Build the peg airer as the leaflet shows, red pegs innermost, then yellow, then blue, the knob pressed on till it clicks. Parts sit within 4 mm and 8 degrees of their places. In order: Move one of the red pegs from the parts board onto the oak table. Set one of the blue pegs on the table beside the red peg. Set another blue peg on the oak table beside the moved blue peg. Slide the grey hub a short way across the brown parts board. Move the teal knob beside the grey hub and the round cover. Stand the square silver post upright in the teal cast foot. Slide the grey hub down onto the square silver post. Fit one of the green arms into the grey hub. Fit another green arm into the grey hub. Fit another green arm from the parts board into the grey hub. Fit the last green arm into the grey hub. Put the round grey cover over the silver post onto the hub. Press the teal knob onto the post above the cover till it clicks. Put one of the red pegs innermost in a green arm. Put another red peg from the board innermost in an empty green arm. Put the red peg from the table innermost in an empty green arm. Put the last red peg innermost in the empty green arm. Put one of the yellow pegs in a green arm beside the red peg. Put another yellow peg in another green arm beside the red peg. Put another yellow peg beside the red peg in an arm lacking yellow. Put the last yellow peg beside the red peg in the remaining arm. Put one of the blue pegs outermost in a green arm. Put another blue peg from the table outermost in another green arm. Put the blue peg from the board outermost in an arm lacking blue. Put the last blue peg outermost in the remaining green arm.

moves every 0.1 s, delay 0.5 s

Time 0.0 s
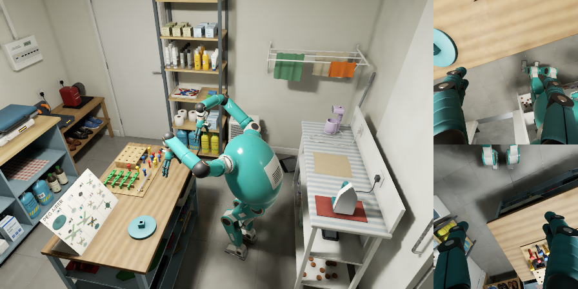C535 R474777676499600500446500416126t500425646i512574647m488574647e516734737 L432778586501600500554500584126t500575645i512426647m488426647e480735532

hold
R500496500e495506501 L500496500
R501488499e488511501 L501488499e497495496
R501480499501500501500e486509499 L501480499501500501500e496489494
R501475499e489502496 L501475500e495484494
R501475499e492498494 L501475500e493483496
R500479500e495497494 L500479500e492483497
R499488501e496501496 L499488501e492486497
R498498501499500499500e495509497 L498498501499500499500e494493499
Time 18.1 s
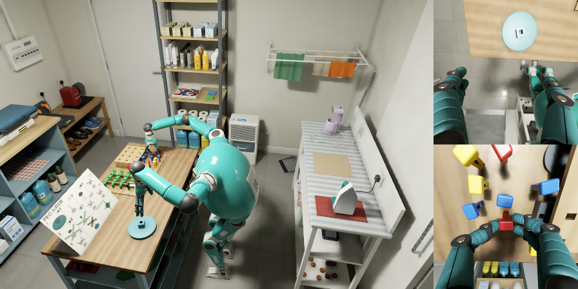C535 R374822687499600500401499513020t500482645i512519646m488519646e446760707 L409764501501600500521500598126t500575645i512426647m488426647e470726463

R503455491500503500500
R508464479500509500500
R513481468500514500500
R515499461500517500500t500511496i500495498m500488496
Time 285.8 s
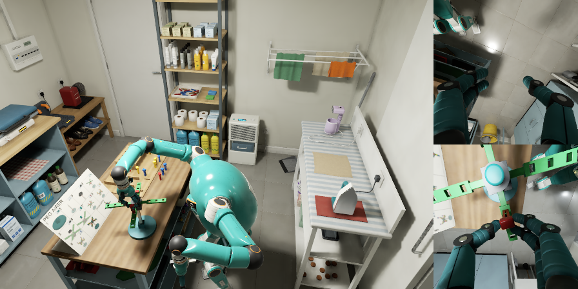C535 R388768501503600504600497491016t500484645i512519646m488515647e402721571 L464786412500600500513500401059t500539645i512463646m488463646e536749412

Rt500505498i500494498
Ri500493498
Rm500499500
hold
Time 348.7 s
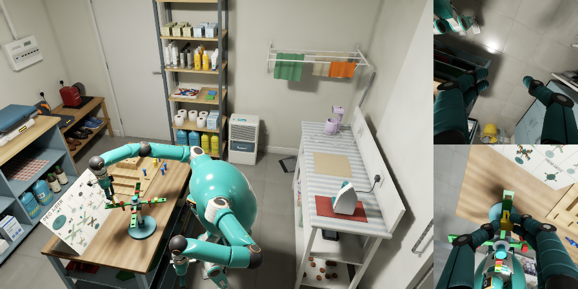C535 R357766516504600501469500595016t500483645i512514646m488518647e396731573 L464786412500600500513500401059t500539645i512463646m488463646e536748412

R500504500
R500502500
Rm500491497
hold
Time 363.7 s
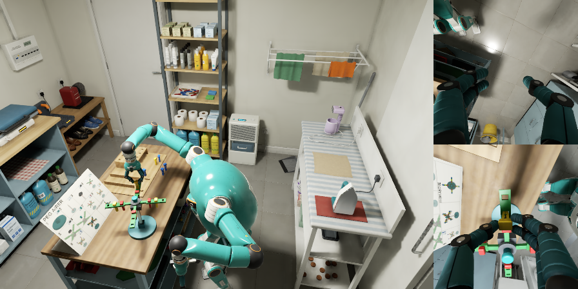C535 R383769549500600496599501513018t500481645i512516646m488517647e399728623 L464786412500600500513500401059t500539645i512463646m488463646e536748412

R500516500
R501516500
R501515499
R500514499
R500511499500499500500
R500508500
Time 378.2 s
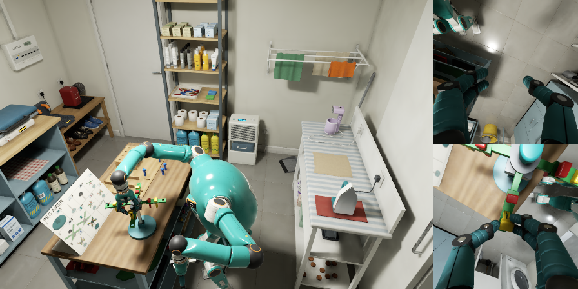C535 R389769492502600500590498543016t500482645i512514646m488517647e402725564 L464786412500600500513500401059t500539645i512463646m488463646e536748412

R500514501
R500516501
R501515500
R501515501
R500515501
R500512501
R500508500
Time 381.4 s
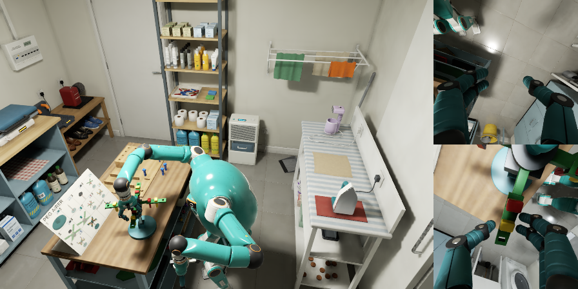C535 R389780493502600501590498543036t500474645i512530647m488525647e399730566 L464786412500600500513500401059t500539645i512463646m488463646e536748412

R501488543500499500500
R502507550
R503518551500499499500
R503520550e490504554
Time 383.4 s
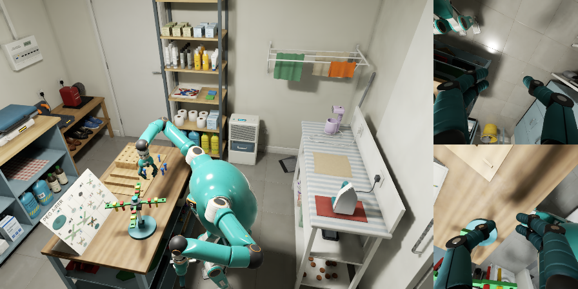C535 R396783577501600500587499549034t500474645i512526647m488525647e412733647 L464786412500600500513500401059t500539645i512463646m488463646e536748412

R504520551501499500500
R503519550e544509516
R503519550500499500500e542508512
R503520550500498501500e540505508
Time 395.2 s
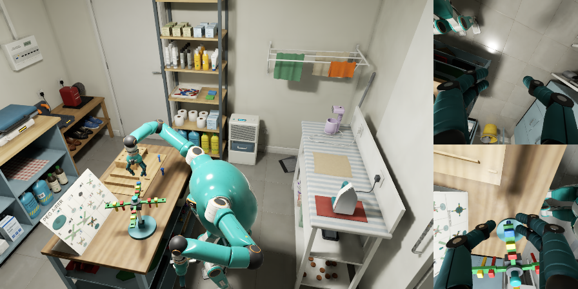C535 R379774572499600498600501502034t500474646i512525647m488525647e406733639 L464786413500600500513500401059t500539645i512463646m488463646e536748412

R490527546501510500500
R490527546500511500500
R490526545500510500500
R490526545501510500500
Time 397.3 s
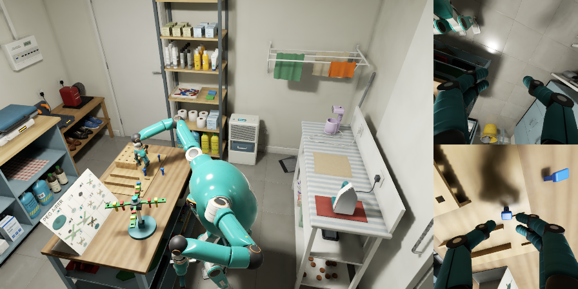C535 R366812637500600500589501454034t500474646i512525647m488525647e434742666 L464786412500600500513500401059t500539645i512463646m488463646e536748412

R500506500
R500502500
hold
hold
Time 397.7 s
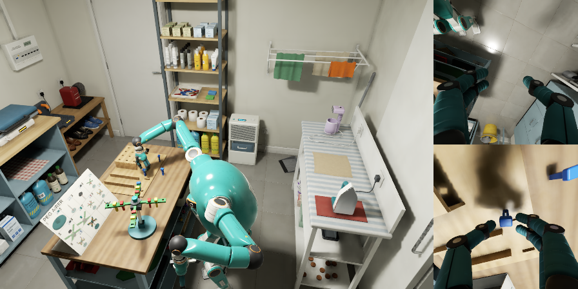C535 R367820637500600500589500454034t500474646i512525647m488525647e433743666 L464786412500600500513500401059t500539645i512463646m488463646e536748412

hold
Rt500505500i500495500m500495500
hold
Rt500505500i500495500m500495500
Rt500505500i500495500m500495500
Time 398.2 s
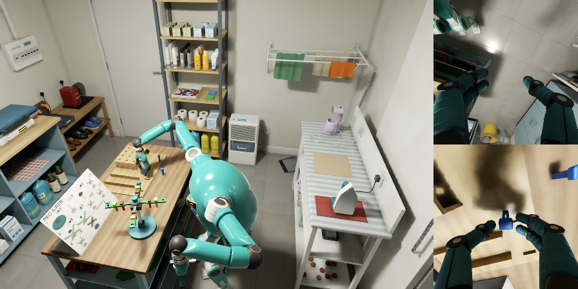C535 R366822637500600500589500454034t500474646i512525647m488525647e433744666 L464786412500600500513500401059t500539645i512463646m488463646e536748412

Rt500501500i500499500m500499500
Rt500505499i500496499m500496499
Rt500509497i500493498m500493498
Rt500513495i500490497m500490497
R500488500
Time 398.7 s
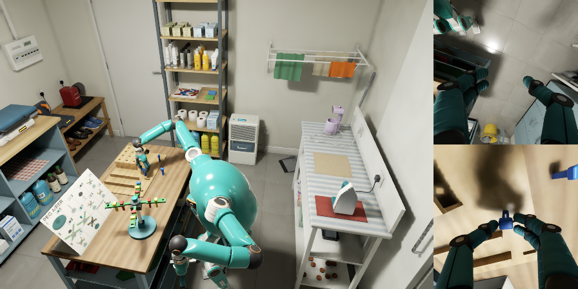C535 R366822637500600500589500454024t500479645i512520647m488520647e433744666 L464786412500600500513500401059t500539645i512463646m488463646e536748412

R500466500t500510496
R500449500t500506498i500490497m500499500
R500445500m500503501
R500444500i500489496
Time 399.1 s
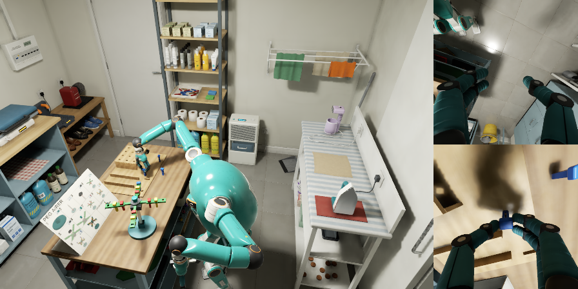C535 R366822637500600500589500454019t500482645i512518647m488518646e433744666 L464786412500600500513500401059t500539645i512463646m488463646e536748412

R500445499m500502501
R499445499t500508498i500487496m500499500
R500445497i500488496m500499500
R502451487501499500500t500507498
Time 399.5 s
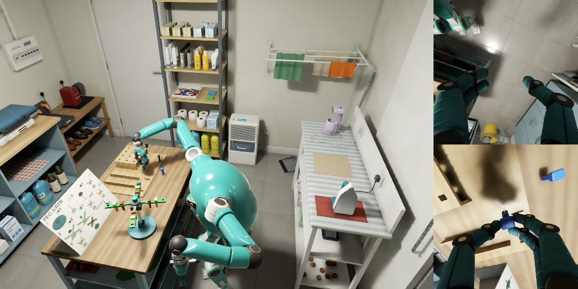C535 R367806637499600500589500454014t500484644i512519647m488511645e435742666 L464786412500600500513500401059t500539645i512463646m488463646e536748412

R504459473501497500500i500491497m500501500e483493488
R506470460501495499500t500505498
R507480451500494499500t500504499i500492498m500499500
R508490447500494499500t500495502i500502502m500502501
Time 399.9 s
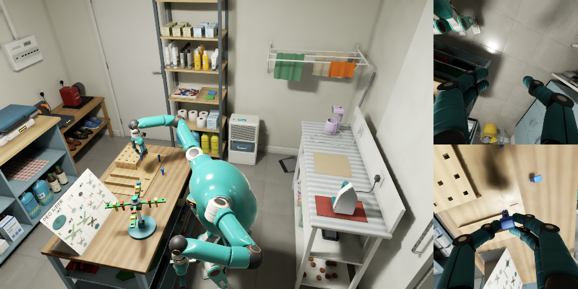C535 R367782637499600499589500454014t500484645i512519647m488513645e435740666 L464786412500600500513500401059t500539645i512463646m488463646e536748412

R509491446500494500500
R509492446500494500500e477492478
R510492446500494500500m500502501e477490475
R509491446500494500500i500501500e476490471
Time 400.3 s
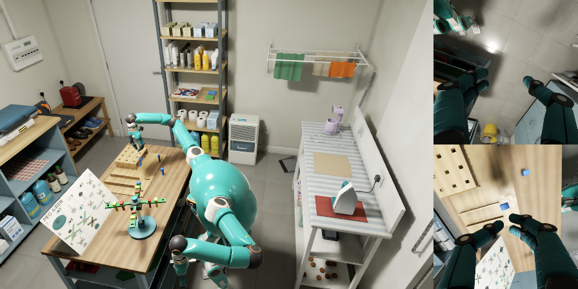C535 R369766624500600500591500459007t500489643i512512645m488513645e428737661 L464786412500600500513500401059t500539645i512463646m488463646e536748412

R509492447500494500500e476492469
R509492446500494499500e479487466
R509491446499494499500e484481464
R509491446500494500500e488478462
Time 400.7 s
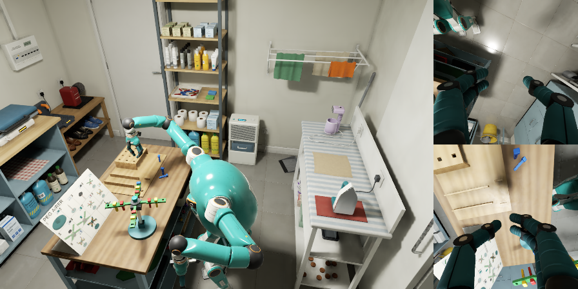C535 R372762601500600501594501467014t500484645i512515647m488515646e418735653 L464786413500600500513500401059t500539645i512463646m488463646e536748412

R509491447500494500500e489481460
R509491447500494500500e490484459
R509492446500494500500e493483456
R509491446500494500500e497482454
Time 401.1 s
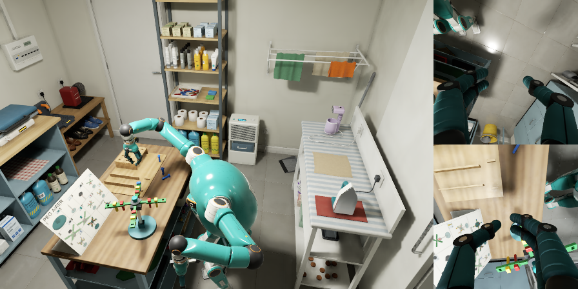C535 R376758577500600502597500476015t500483645i512515647m488516647e408730640 L464786413500600500513500401059t500539645i512463646m488463646e536748412

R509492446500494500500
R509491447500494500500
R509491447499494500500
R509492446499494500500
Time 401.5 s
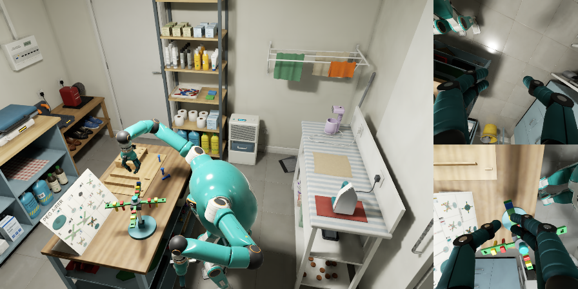C535 R380755554500600502599500484015t500483645i512515647m488516647e402722622 L464786412500600500513500401059t500539645i512463646m488463646e536749412

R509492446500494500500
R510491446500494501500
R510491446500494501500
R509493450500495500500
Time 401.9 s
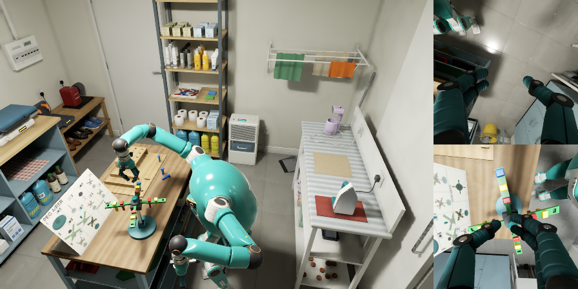C535 R383751531501600503600500493015t500483645i512515647m488516647e401716601 L464786412500600500513500401059t500539645i512463646m488463646e536748412

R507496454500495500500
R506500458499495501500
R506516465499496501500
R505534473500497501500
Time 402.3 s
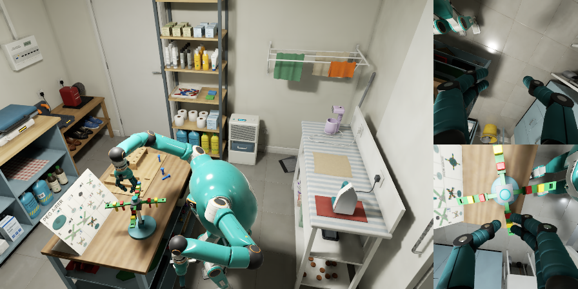C535 R387747508500600503600500502015t500483645i512515647m488516647e404715577 L464786412500600500513500401059t500539645i512463646m488463646e536748412

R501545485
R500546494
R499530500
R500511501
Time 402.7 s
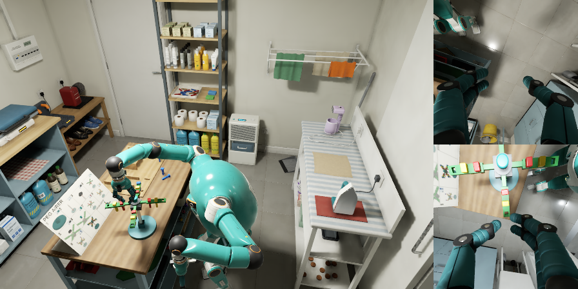C535 R390746488500600503599499510015t500483645i512515647m488516647e415717552 L464786412500600500513500401059t500539645i512463646m488463646e536748412

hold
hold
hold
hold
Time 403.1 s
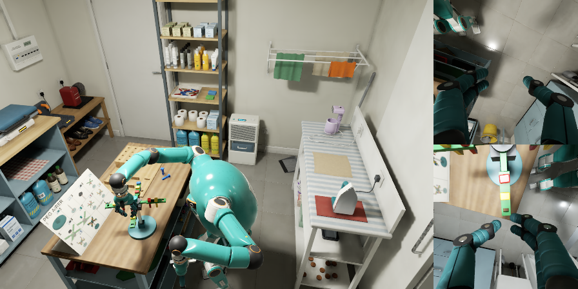C535 R391765483500600504599500512015t500483645i512515647m488516647e412724549 L464786412500600500513500401059t500539645i512463646m488463646e536748412

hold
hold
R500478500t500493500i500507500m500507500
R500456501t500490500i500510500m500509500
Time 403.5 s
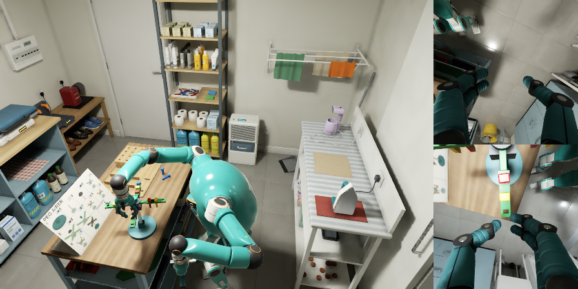C535 R391766483500600503599500512015t500483645i512515647m488516647e410725551 L464786412500600500513500401059t500539645i512463646m488463646e536748412

R502452510500501500500
R501463520m500505500
R499482528500501500500
R500502532500502500500
R501513535500502499500e474493549
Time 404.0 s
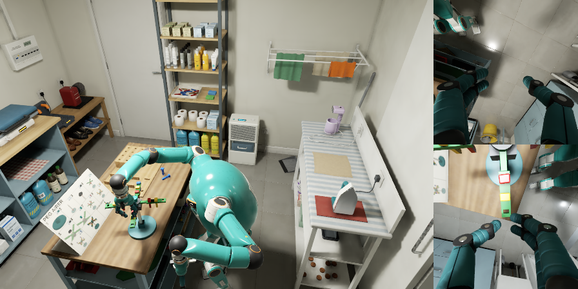C535 R391762483500600503599500512017t500482646i512516647m488517647e412724550 L464786412500600500513500401059t500539645i512463646m488463646e536749412

R502516540500502499500e476497554
R502518546500503500500e478500556
R502521549500503500500
R502519549500503499500
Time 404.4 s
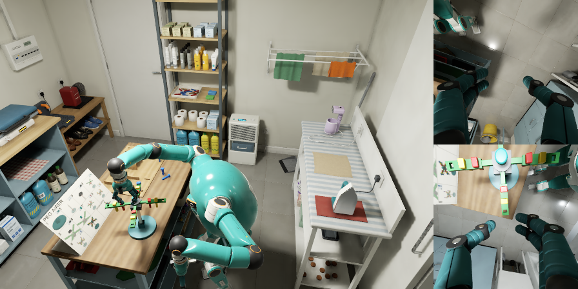C535 R391747490500600503599500511034t500474645i512525647m488524647e414717553 L464786412500600500513500401059t500539645i512463646m488463646e536748412

R502520549500503499500
R502520549500503499500
R502520549500503499500
R502520548500503499500
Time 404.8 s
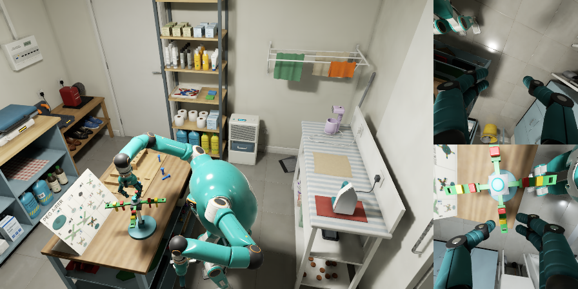C535 R392753507499600503600500507034t500474645i512525647m488525647e403715577 L464787412500600500513500401059t500539645i512463646m488463646e536748412

R502520549
R502520549500502500500e510510549
R502520549500503500500e514510548
R502520548500503499500
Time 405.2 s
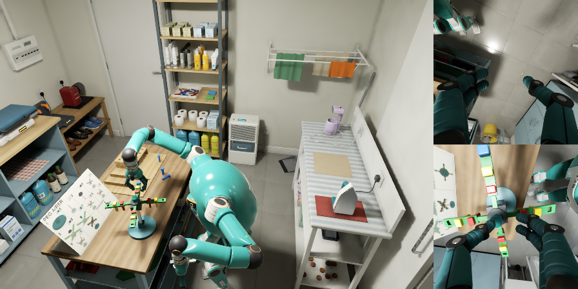C535 R393762528500600502600500502034t500474645i512525647m488525647e399718600 L464786412500600500513500401059t500539645i512463646m488463646e536748412

R502520549501503499500
R502520549501503500500
R502520548500503500500
R502520548500503500500
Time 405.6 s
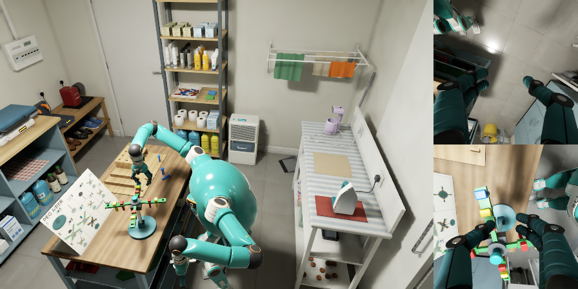C535 R394771549500600501600500498034t500474645i512525647m488525647e401723622 L464786412500600500513500401059t500539645i512463646m488463646e536748412

R501520549500503500500
R502519549500503500500
R502520549500503500500
R502520549500503499500
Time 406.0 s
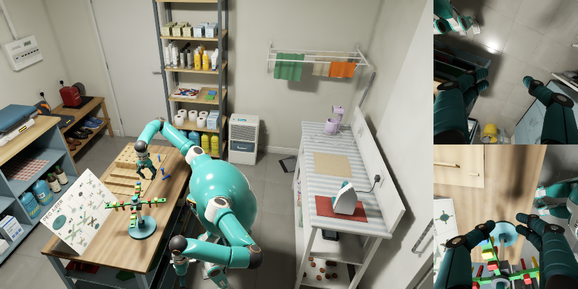C535 R395780570500600501600500494034t500474645i512525647m488525647e410730642 L464786412500600500513500401059t500539645i512463646m488463646e536748412

R502520548500502500500
R502520548500503500500e543511519
R502520548500503500500e542511516
R502519548500503500500e539509512
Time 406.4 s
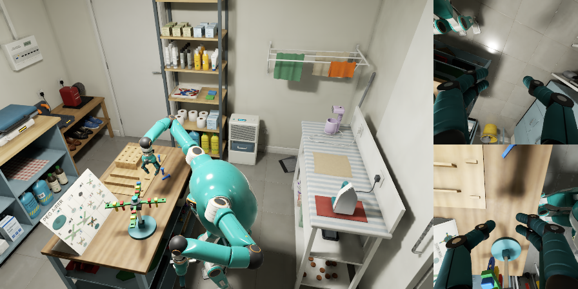C535 R396788591500600500599500489034t500474645i512525647m488525647e426736659 L464786412500600500513500401059t500539645i512463646m488463646e536748412

R502519549501503500500e536505508
R502522547501503500500e532504505
R501526538e523503503
R501528528500502501500e516502502
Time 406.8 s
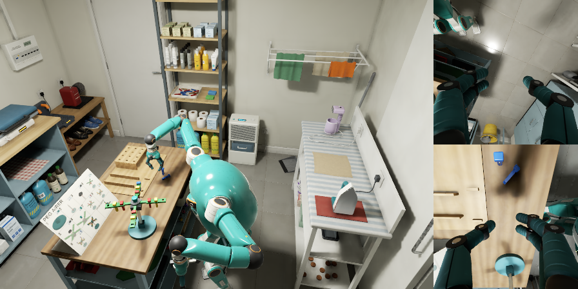C535 R397797613500600500599500485034t500474645i512525647m488525647e445741670 L464786412500600500513500401059t500539645i512463646m488463646e536748412

R501519515
hold
hold
hold
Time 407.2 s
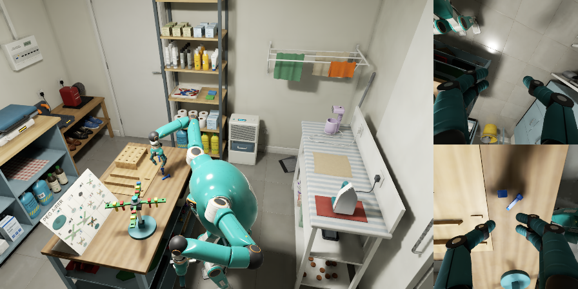C535 R399806633501600500598499481034t500474645i512525647m488525647e461744674 L464786413500600500513500401059t500539645i512463646m488463646e536749412

hold
hold
hold
R500510502500497500500
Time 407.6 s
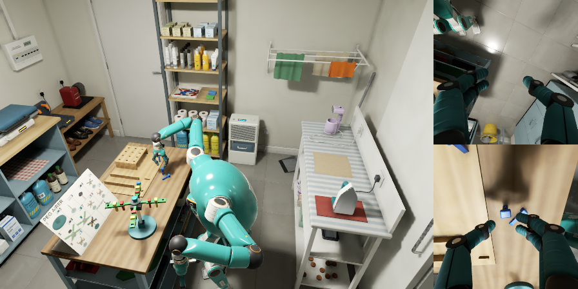C535 R399814641500600500598500479034t500474645i512525647m488525647e465744674 L464786413500600500513500401059t500539645i512463646m488463646e536748412

R500519504500495500500
R500519503500496500500
R500515501
R501512500
R500510500
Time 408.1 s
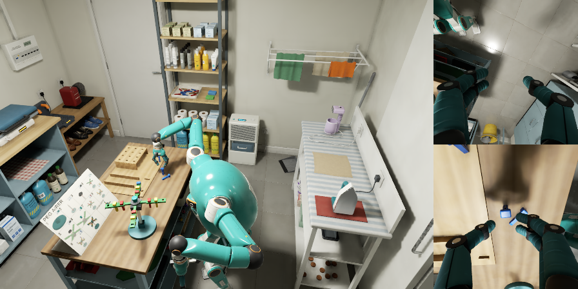C535 R399814641500600500598500480034t500474645i512525647m488525647e465744674 L464786412500600500513500401059t500539645i512463646m488463646e536748412

hold
R500502500
hold
hold
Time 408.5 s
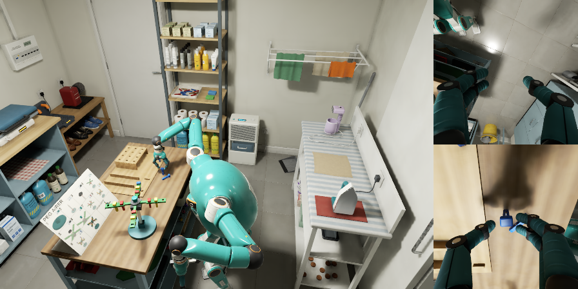C535 R399822642500600500599500484034t500474645i512525647m488525647e463744674 L464786412500600500513500401059t500539645i512463646m488463646e536748412

hold
Rt500505500i500494500m500494500
hold
Rt500505500m500494500
Rt500505500i500494500m500494500
Rt500505500
